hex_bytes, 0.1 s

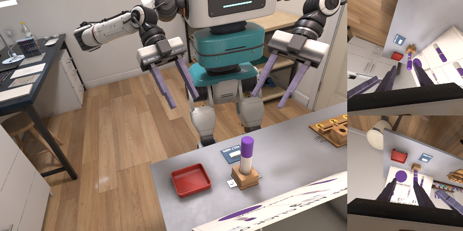R -18 311 495, 33 71 -62, 88 0 47, 60. L 204 333 486, -56 71 -42, 74 21 -64, 60. Base. Camera 540, -9 59 80, 99 14 0

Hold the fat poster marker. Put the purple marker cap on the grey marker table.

7B285184B8227FB82588680684085386779A86D87F800800800
